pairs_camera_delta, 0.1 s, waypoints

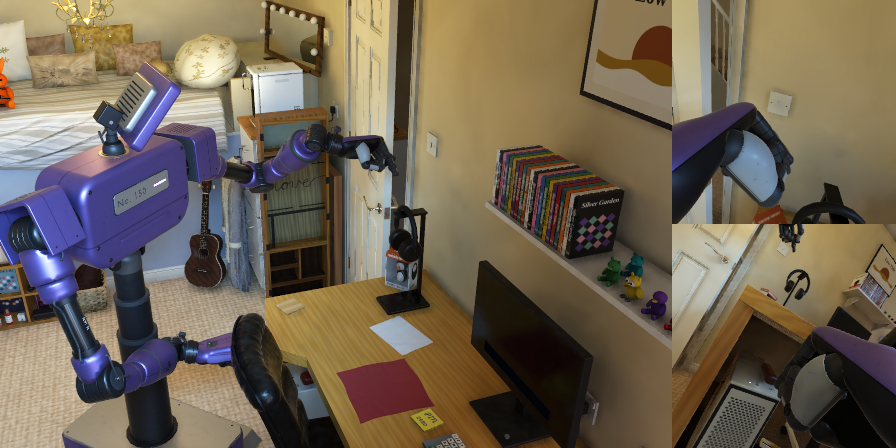R -335 559 2655, 62 61 50, 77 -59 -24, 0, tips 37 77 140, 31 82 217, 11 76 130, -17 70 116, -39 68 104. L 227 -206 2636, 66 74 -11, -65 50 -57, 0, tips 37 -77 140, 30 -84 218, 11 -76 130, -18 -70 116, -39 -68 105. Camera 2245, 0 -90 -44

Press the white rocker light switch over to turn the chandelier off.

R: position x=+0 y=+0 z=+1 thumb thumb_x=+0 thumb_y=+0 thumb_z=+0 index index_x=-1 index_y=+2 index_z=+1 middle middle_x=+0 middle_y=+0 middle_z=+0 ring ring_x=+0 ring_y=+0 ring_z=+0 little little_x=-1 little_y=+0 little_z=+0 | L: position x=+15 y=-25 z=+3 rotation rx=-0.5 ry=-6.6 rz=-4.9 thumb thumb_x=+0 thumb_y=+0 thumb_z=+1 index index_x=+0 index_y=+0 index_z=+0 middle middle_x=+0 middle_y=+0 middle_z=+0 ring ring_x=+0 ring_y=+0 ring_z=+0 little little_x=+0 little_y=+0 little_z=+0
